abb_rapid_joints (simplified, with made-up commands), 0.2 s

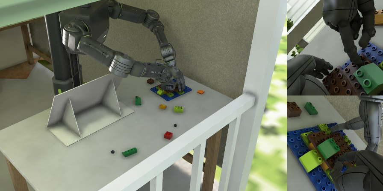R joints 80 26 -112 88 85 -32 -8, 497 -17 43, -3 -8 -100, 33 94 -9, 0, tips 28 65 79, 24 92 102, 5 34 54, -8 32 50, -18 31 46. L joints 66 39 -95 96 48 -42 36, 524 88 37, -3 2 -100, -80 60 4, 81, tips 12 17 100, 18 -96 101, 4 -94 103, -10 -94 100, -24 -88 86. Torso joints 763. Base. Camera 806 -1604 1077, -22 81 -55, 96 27 0
T_ROB_R: MoveAbsJ [79.5,26.3,-111.5,88.3,85.1,-32.2,-7.7], v10, fine, tool0;
T_ROB_R: g_MoveTo 0.0;
T_ROB_R: Set_thumb [27.6,65.3,79.2];
T_ROB_R: Set_index [24.3,92.2,102.0];
T_ROB_R: Set_middle [4.8,33.6,54.0];
T_ROB_R: Set_ring [-8.0,31.6,49.6];
T_ROB_R: Set_little [-18.2,31.2,45.9];
T_ROB_L: MoveAbsJ [65.8,39.0,-95.1,95.8,47.7,-41.9,36.2], v10, fine, tool0;
T_ROB_L: g_MoveTo 80.6;
T_ROB_L: Set_thumb [12.2,17.2,100.4];
T_ROB_L: Set_index [17.9,-96.2,101.1];
T_ROB_L: Set_middle [3.5,-94.3,102.6];
T_ROB_L: Set_ring [-9.9,-94.3,100.2];
T_ROB_L: Set_little [-23.6,-87.6,85.9];
Set_torso [763.0];
Set_base [0.0,0.0,0.0];

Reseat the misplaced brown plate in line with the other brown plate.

T_ROB_R: MoveAbsJ [79.2,23.9,-112.8,86.1,85.0,-34.5,-7.4], v50, fine, tool0;
T_ROB_R: Set_thumb [27.6,65.2,79.2];
T_ROB_R: Set_index [27.5,85.3,104.7];
T_ROB_R: Set_middle [4.8,33.6,53.9];
T_ROB_R: Set_ring [-7.9,31.6,50.3];
T_ROB_R: Set_little [-18.1,31.2,45.8];
T_ROB_L: MoveAbsJ [68.8,38.9,-94.9,96.5,52.4,-45.2,34.0], v80, fine, tool0;
T_ROB_L: g_MoveTo 80.3;
T_ROB_L: Set_thumb [13.2,8.2,103.4];
T_ROB_L: Set_index [17.9,-89.2,104.1];
T_ROB_L: Set_middle [3.5,-93.3,102.6];
T_ROB_L: Set_ring [-10.9,-90.8,101.6];
T_ROB_L: Set_little [-23.8,-89.3,84.7];
Set_torso [762.0];
Set_base [0.1,0.0,0.0];
